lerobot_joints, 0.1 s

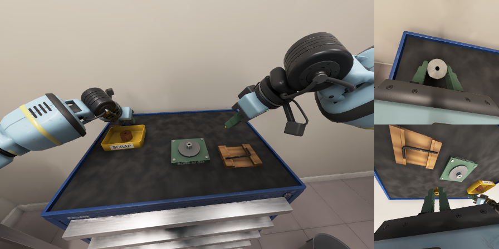R joints 126 52 -71 120 -91 84 -140, 499 -176 137, 44 29 -85, -50 87 4, 12. L joints 114 35 -81 81 -122 68 46, 724 220 20, 64 -3 -77, -5 -100 0, 42. Torso joints 391. Base. Head -6 35. Camera 208 -9 351, 81 -9 -58, -11 -99 0
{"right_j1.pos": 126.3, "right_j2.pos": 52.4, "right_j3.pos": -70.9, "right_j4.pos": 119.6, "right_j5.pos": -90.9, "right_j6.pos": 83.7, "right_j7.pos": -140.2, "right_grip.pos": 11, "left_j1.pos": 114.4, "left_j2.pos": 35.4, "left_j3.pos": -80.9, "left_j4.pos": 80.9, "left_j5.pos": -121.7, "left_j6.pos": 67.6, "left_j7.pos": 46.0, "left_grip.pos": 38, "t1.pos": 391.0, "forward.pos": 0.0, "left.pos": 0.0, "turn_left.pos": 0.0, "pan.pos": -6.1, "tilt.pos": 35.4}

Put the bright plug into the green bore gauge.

{"right_j1.pos": 126.3, "right_j2.pos": 52.4, "right_j3.pos": -70.9, "right_j4.pos": 119.7, "right_j5.pos": -90.9, "right_j6.pos": 83.7, "right_j7.pos": -140.2, "right_grip.pos": 0, "left_j1.pos": 117.0, "left_j2.pos": 35.0, "left_j3.pos": -79.5, "left_j4.pos": 80.5, "left_j5.pos": -119.8, "left_j6.pos": 70.3, "left_j7.pos": 44.7, "left_grip.pos": 29, "t1.pos": 391.2, "forward.pos": 0.1, "left.pos": 0.0, "turn_left.pos": 0.0, "pan.pos": -6.1, "tilt.pos": 35.4}
